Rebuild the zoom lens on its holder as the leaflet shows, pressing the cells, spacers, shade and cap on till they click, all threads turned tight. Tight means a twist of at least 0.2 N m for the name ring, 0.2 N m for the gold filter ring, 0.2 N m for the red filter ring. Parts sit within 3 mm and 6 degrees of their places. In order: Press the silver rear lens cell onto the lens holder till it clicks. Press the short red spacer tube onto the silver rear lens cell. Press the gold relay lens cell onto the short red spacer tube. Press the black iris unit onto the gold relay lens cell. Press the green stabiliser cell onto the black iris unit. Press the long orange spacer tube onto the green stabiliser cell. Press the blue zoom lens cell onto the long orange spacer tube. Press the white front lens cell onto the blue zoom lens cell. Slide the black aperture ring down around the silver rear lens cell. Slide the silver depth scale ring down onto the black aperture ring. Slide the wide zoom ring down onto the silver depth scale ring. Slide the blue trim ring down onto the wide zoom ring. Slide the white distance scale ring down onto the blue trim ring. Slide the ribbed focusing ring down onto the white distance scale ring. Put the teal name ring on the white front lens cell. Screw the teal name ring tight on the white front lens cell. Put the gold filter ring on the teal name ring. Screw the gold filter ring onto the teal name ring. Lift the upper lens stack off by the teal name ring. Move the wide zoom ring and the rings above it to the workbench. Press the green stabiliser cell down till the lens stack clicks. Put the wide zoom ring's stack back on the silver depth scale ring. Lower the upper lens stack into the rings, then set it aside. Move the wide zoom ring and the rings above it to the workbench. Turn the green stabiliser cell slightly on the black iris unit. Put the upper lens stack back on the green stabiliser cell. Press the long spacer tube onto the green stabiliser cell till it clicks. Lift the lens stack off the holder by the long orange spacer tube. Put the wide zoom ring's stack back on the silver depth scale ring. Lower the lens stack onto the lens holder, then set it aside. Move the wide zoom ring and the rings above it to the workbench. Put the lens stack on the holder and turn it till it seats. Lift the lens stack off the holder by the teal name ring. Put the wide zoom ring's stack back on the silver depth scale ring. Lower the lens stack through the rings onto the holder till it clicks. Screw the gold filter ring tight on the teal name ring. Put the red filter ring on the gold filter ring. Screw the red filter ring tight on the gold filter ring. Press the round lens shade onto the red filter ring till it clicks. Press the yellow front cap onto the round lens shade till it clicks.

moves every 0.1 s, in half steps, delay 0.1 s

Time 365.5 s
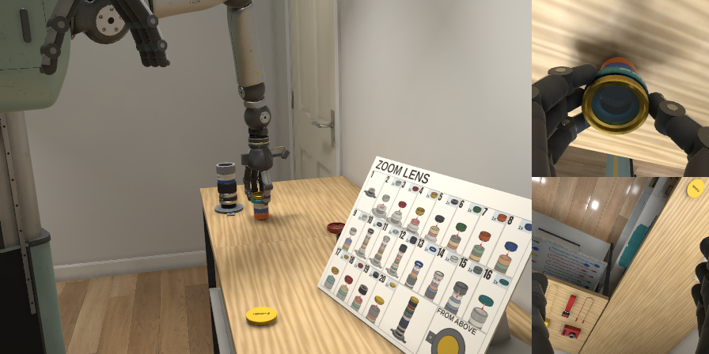C514 R446503438501600500577500564126t500425645i523574647m500574647r477574647e369423435 L490610634500600500540500408049t500530644i523472646m500463647r477471646e480467604

hold
L496500499
L496502499
hold
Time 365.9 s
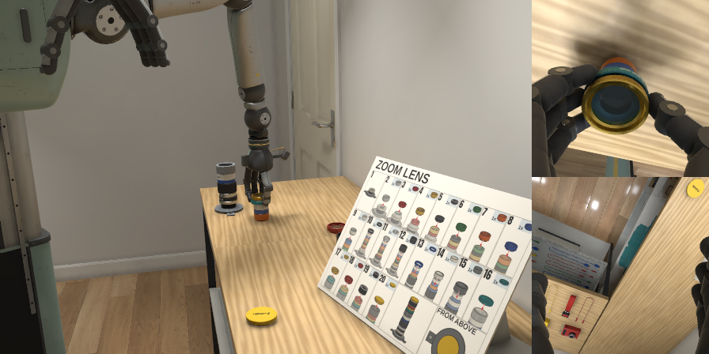C514 R446503438501600500577500564126t500425645i523574647m500574647r477574647e369423435 L490611634500600500540500408049t500530644i523472646m500463647r477471646e480468605

L496496501
hold
hold
hold
hold
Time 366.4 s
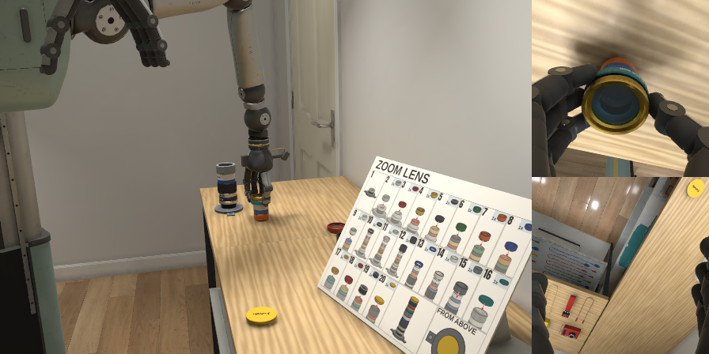C514 R446503438500600500577500564126t500425645i523574647m500574647r477574647e369423435 L490611634500600500540500408049t500530644i523472646m500463647r477471646e480468605

hold
L498498500
L498500500t500481495i500509498m500515498r500510498
Lt500493499i500503500m500505500r500503500
Lt500501500i500499500m500499500r500499500
hold
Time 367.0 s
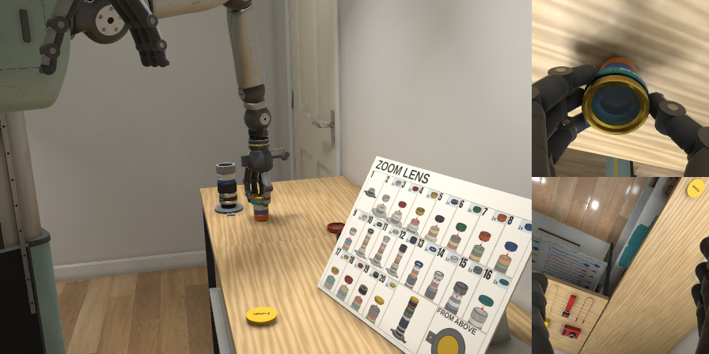C514 R446503438501600500577500564126t500425645i523574647m500574647r477574647e369422435 L490611634500600500540500408050t500531645i523472646m500463647r477471646e480468605

Li500499500m500499500r500499500
Lt500500499i500499500m500499500r500499500
Lt500502500i500497500m500497500r500497500
Lt500507500i500491500m500494500r500492500
Lt500508500m500495500
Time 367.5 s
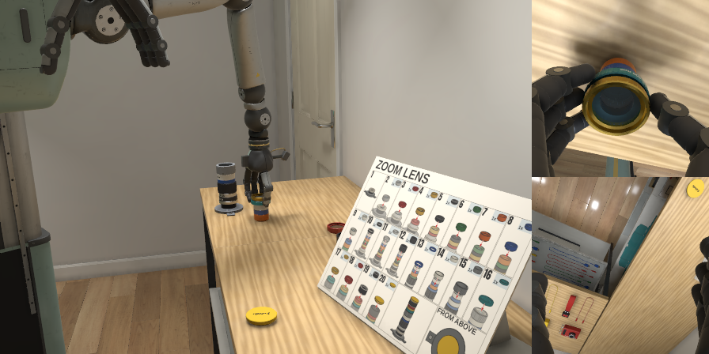C514 R446503438501600500577500564126t500425645i523574647m500574647r477574647e369423435 L490611634500600500540500408054t500533644i523470646m500461647r477469646e480468605

Lt500507500m500498499r500495500
Lt500503500m500501499
hold
L498498499t500502500i500497500m500499500r500497500
